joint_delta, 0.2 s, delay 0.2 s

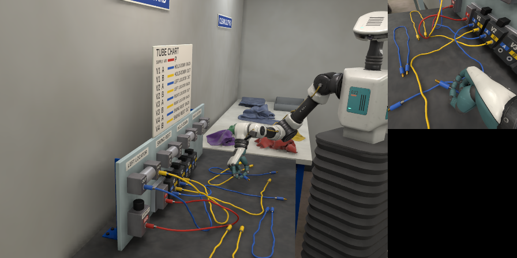R joints -3 36 113 48 -75 35, 407 -295 900, -17 48 -86, 95 -15 -27, 0, tips 17 43 106, 19 58 108, 7 45 63, -10 43 56, -22 42 51. Torso joints 425. Base. Camera 1483 667 1510, -61 -75 -26, -78 62 3

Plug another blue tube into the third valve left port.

R538432471344478709501t505523482i505477484m500500500r499499500l500500500 B500500500
